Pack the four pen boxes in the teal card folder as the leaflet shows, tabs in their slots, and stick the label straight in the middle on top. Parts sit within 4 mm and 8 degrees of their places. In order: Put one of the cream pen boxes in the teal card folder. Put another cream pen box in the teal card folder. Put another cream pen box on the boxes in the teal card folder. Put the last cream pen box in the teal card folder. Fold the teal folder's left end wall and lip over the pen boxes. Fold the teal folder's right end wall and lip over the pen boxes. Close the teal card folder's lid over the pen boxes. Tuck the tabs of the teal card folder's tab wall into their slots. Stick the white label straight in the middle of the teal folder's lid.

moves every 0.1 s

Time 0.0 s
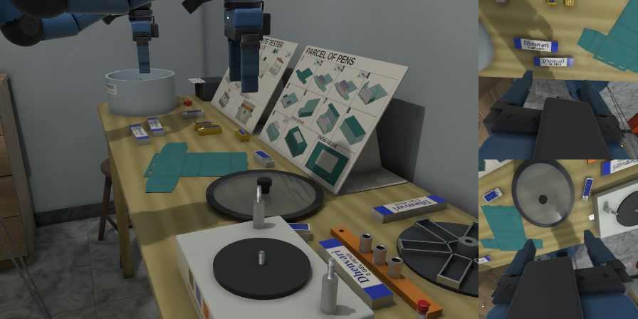C521 R499540443500600500521500402094e429495409 L430551560500600500521500402094e373516509

R500500500500500500460 L500500500500500500460
R503501492500500499460 L507501497502494500460
R507504480500501497460 L518503492505484499460
R513508466500503495500 L527505488508474497460
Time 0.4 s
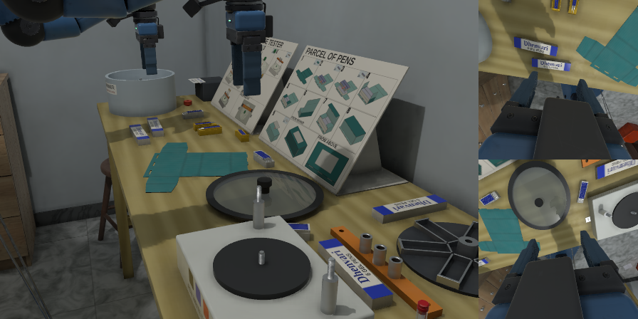C521 R501541438503600500520499402074e428497407 L435553558501600505537504407068e374516507

R518510454500503492469 L531506486510466496500
R521511447500504490500 L532505486511461494500
R521512445500505488500 L531505487512460491500
R520511446501505487500 L531506487511461489500
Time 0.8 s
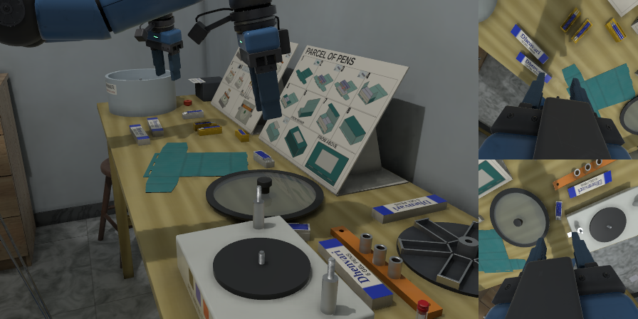C521 R511546414519598500513497401050e424503396 L449555551502597523583511445050e378516502

R520511447501505487500 L531506487511462488500
R521511447501505487500 L529505488509468489500
R521512447501505486500 L525504490507476490500
R521512446501505486500 L517503493504486493500
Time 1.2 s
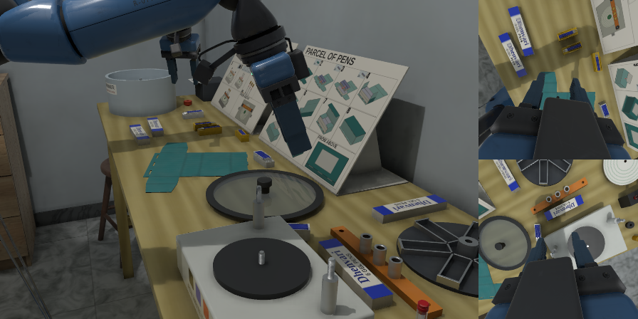C521 R520551391538592500505498400050e419509385 L461558547504593537599501487050e384514499

R521511446501505487500 L507501497501495497500
R520511448501504489500 L500500499500499499500
R519511450501503490500
R517509458501503491500
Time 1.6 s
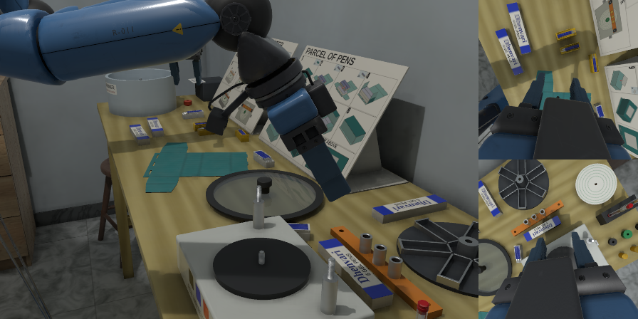C521 R528557368552585498499499400050e418509377 L462558546504593537599500489050e385514498

R513506469501502494500 L500499501
R508503482501501497500
hold
R500500500
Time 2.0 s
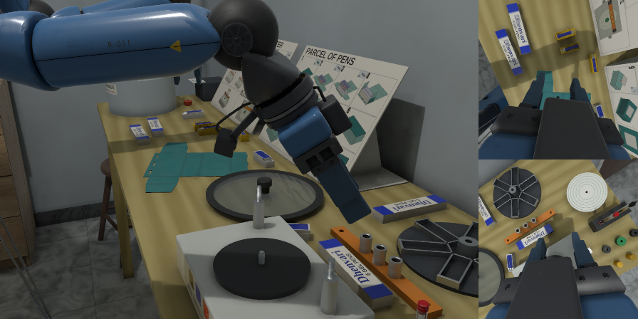C521 R531558361556583499497500400050e419508373 L462558546504593537599500489050e385514498

R499499501
hold
B502498505
B506494517
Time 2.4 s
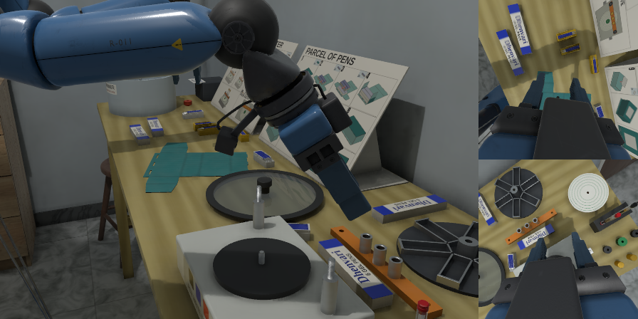C521 R532557363556583499498500400050e420508373 L461557547504593537600500490050e385514498

B512489532
B517484546
B522481557
B525479564
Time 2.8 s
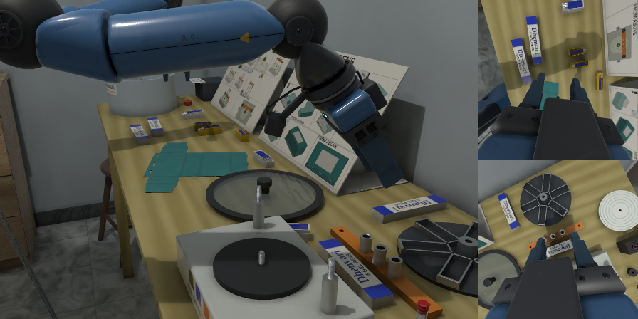C521 R550558388555583508514500401050e435508380 L451557559498593538600500505050e383514499

L501501500 B526478567
B525478566
B523480561
B519483552
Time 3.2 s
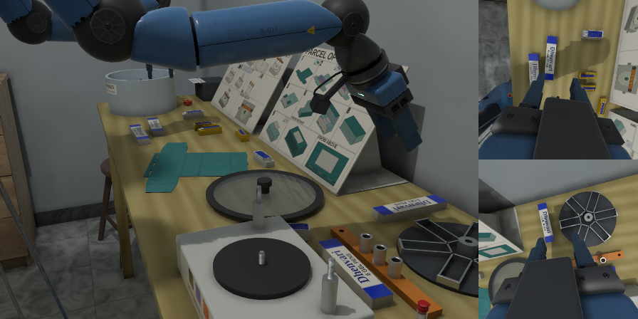C521 R567558423553583518533500405050e456508394 L437558572491593536597500525050e381514500

B514487539
B508492524
hold
hold
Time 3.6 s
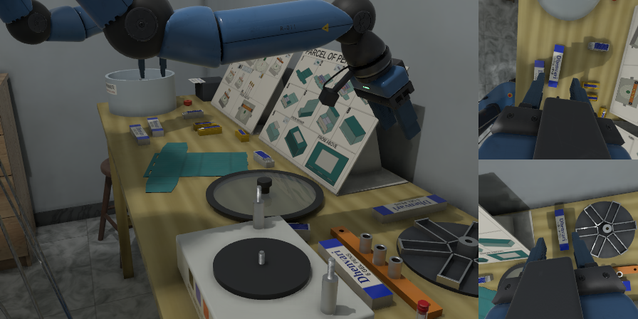C521 R571558435551583521538500408050e463508400 L432558576489593536595500530050e380514500

hold
hold
hold
hold
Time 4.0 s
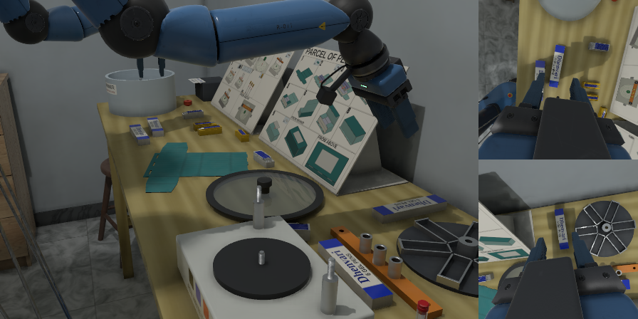C521 R570558435552583522538500408050e463508400 L431558576489593536595500530050e380514500

R501501500 L501501500
R500505500e500505500 L500505500e500505500
R499511500e500512500 L499511500e500512500
R499517500e500518500 L499518500e500518500
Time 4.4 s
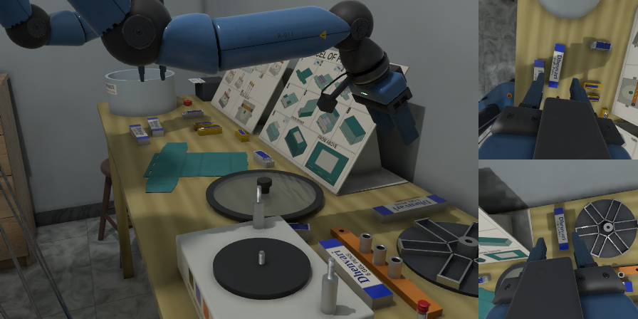C521 R570562435552583522538500408050e463511400 L432562576489593536595500530050e380517500

R500523500e500520500 L500523500e499520500
R500526500e500520500 L500525500e499521499
R500522500e500520500 L500522500e499520500
R500519500e500520500 L500519500e500520500
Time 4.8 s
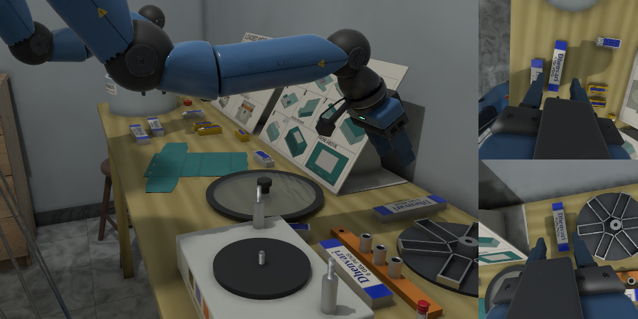C521 R570572435551583521538500408050e463520400 L432572576489593536595500530050e380526500

R500519500e500520500 L499519500e500520500
R499518500e500520500 L499519499e500520500
R499518500e500520500 L500519499e500520500
R500519500e500520500 L500518500e500520500
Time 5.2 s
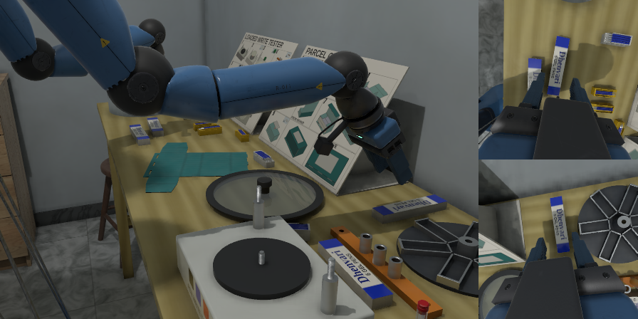C521 R570581435551583521538500408050e463529400 L432581576489593536595500530050e380535500

R500519499e500520500 L500518500e500520500
R500516499e500520500 L500516500e500520501
R500509500e500516500 L500509500e501515501
hold
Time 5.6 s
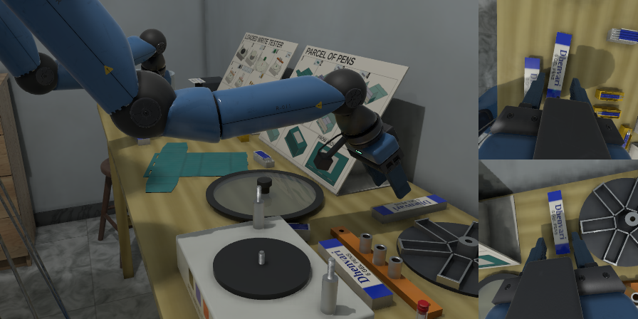C521 R570587435552583522538500408050e463537400 L432586576489593536595500530050e380543500

hold
hold
hold
hold
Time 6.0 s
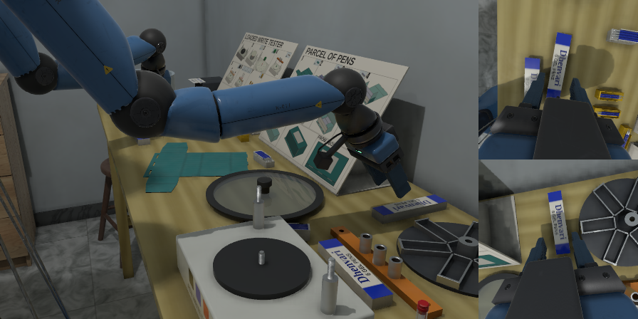C521 R570586435552583522538500408050e463537400 L432586576489593536595500530050e380543500

R503509500 L499509503
R505517501500501500500 L498518507
R507520502 L497522509
R508521502500501500500 L497523509
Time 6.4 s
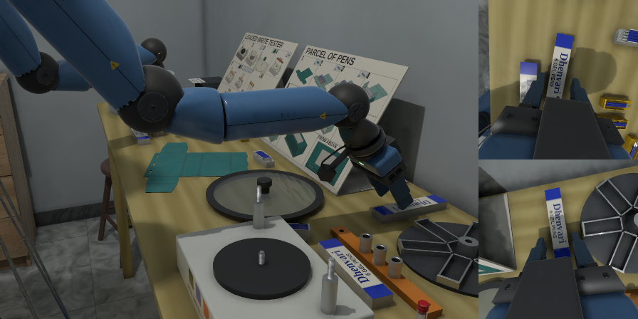C521 R573594435552583521537500407050e465535401 L431594579489593536595500530050e380543501

R507520501 L497521508
R505515501 L498516506500501500500
R502508500 L499509503
hold
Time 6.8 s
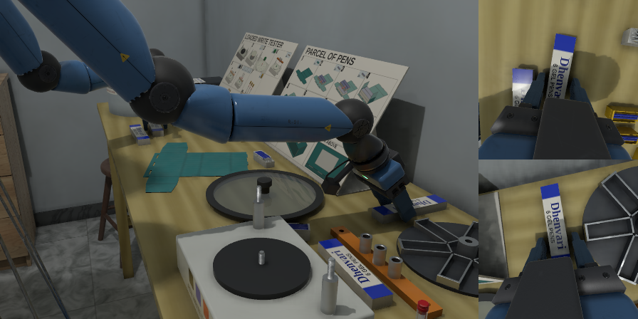C521 R575599436552583521537500407050e469532402 L430600581489593536596500530050e380542503

hold
R499500500500501500460 L500499500500500500460
R500500500
L500500500
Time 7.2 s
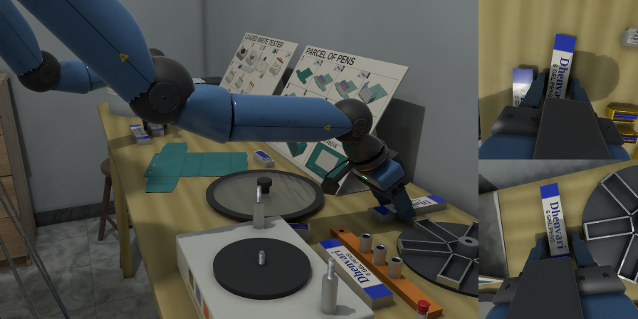C521 R574599436552583520536500407044e469532402 L430600581489593536596500530049e381542503

hold
R500500500
hold
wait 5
L499499500
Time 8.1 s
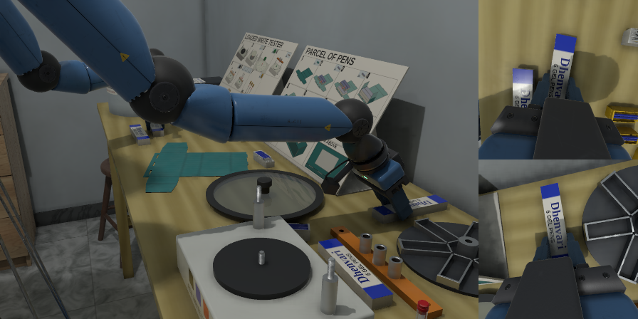C521 R575599436552583520536500407033e469532402 L430600581489593536596500530033e381542503

hold
hold
hold
R499487500 L500487499
R497473500500499500500 L501474497500502501500
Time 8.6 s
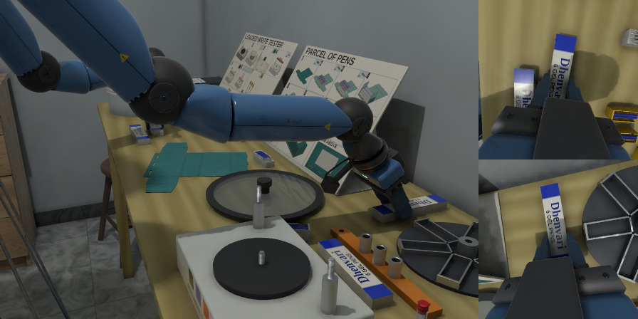C521 R574597436552583520536500407033e468533402 L430598581489593536596500530033e380542503

R491460502499496500500 L504468490496514504500
R482452504498494501500 L507469481492526507500
R473452506498491502500 L510479475491533508500
R465457507498489503500 L512490471490537508500
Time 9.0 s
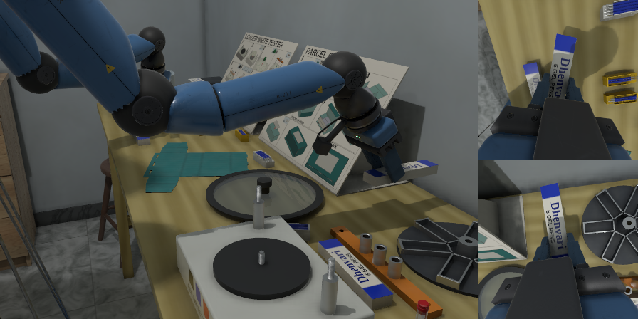C521 R567578437549584523544499410033e462537401 L433586573492595530599510495033e380543501

R456468509498488503500 L513495471490539507500
R448480512498487503500 L513497472491540506500
R444489513498485503500 L512498473492540505500
R443494513499484503500 L511498475493539504500
